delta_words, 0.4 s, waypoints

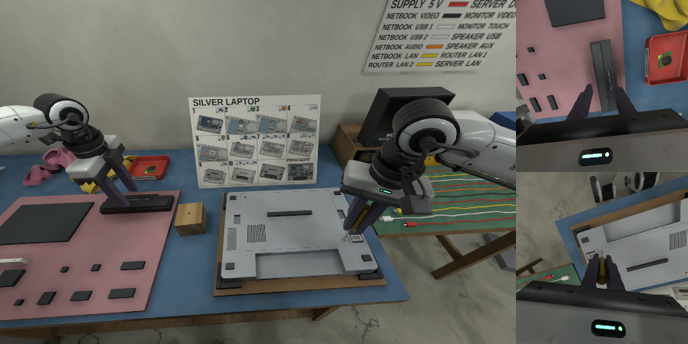R 222 395 221, 0 100 0, -93 1 37, 17. L -377 433 338, 0 100 0, -6 0 100, 46. Base. Head 0 45. Camera 1335, 0 71 71, 100 0 0

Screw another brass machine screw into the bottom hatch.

R right 2 ccw 55 close 17 L right 0 tipaway 0 B500500500
